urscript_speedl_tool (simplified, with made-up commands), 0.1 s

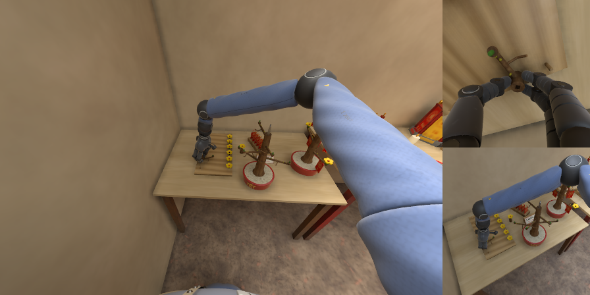R -125 673 671, -16 98 10, -56 -1 -83, 19, tips 0 -21 177, 15 20 178, -15 20 178. Base. Head 3 41. Camera 719, 0 66 75, 100 0 0

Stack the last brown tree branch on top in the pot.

speedl(in_tool([0.000, 0.000, 0.000, 0.00, 0.00, 0.00]), a=5)
rq_move(254)
set_thumb([0.000, 0.047, -0.029])
set_index([0.000, -0.038, -0.019])
set_middle([0.000, -0.044, -0.018])
set_base([0.000, 0.000, 0.00])
set_head([0.00, 0.00])
